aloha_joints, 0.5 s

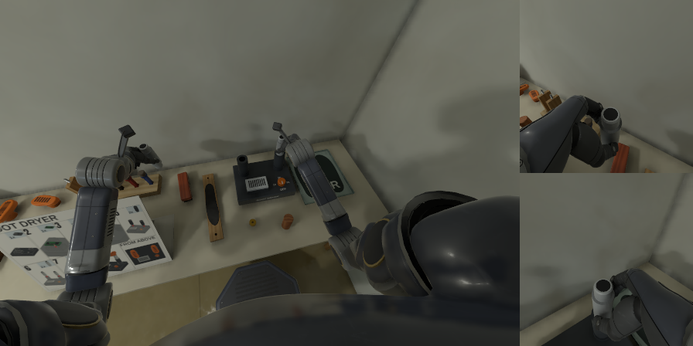R joints 42 20 -52 99 -7 -68 78, 573 -220 188, 43 34 -84, 62 -79 1, 30, tips 17 23 124, 24 68 125, 5 68 125, -10 43 56, -22 42 51. L joints 59 36 -63 105 15 -73 74, 568 273 261, 43 -39 -82, -68 -73 -1, 28, tips 15 -24 124, 24 -68 125, 6 -67 125, -10 -43 56, -22 -42 51. Torso joints 635. Base. Camera 102 -16 744, 54 -13 -83, -23 -97 0
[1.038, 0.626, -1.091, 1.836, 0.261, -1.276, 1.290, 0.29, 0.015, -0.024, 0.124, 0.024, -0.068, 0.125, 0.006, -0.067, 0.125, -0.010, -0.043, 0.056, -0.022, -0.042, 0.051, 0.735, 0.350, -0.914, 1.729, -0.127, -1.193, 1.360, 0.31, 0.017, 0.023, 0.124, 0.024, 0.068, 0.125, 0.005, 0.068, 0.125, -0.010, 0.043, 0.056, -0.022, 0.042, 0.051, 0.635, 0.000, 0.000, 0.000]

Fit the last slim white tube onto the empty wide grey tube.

[0.967, 0.609, -1.099, 1.846, 0.193, -1.302, 1.354, 0.14, 0.019, -0.057, 0.111, 0.021, -0.050, 0.120, 0.006, -0.051, 0.118, -0.010, -0.042, 0.056, -0.021, -0.041, 0.051, 0.733, 0.368, -0.899, 1.770, -0.104, -1.244, 1.343, 0.53, 0.016, 0.014, 0.124, 0.023, 0.079, 0.125, 0.005, 0.079, 0.125, -0.010, 0.041, 0.060, -0.022, 0.041, 0.054, 0.635, 0.000, 0.000, 0.000]
